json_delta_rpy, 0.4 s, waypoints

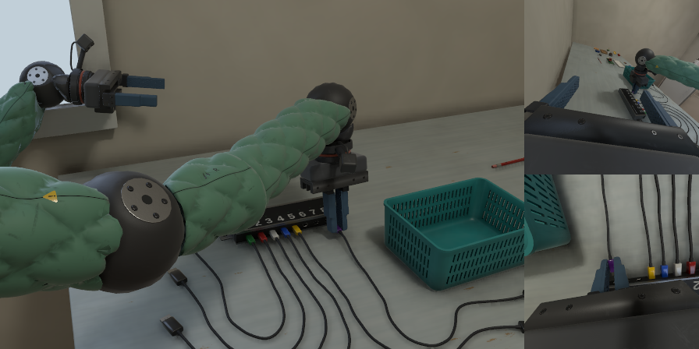R 1010 -6 827, -2 -25 -97, -100 10 0, 10. L 805 325 1006, 88 -46 -7, -46 -89 7, 110. Camera 477 -663 1377, 44 76 -47, 87 -49 1

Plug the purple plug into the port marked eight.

{"right": {"position": {"x": 1.0, "y": 6.2, "z": -5.3}, "rotation": {"roll": 0.2, "pitch": 0.1, "yaw": -3.5}, "grip": 0.00}, "left": {"position": {"x": -0.1, "y": 0.0, "z": 0.0}, "rotation": {"roll": 0.1, "pitch": -0.1, "yaw": 0.0}}}
